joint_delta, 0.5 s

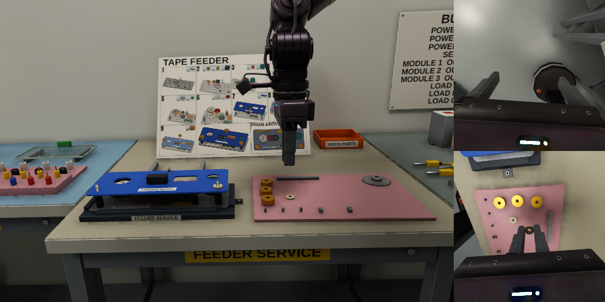R joints 51 68 -92 112 -57 -27 87, 319 -282 79, 0 0 -100, 64 -77 0, 16. L joints 74 58 -94 84 -72 -7 115, 485 355 159, 0 0 -100, 0 -100 0, 110. Torso joints 944. Base. Camera -14 278 307, 63 -71 -31, -76 -65 -4

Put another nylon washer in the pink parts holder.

R452474449420621497423484 L499500500500501499500500 T501 B500500500
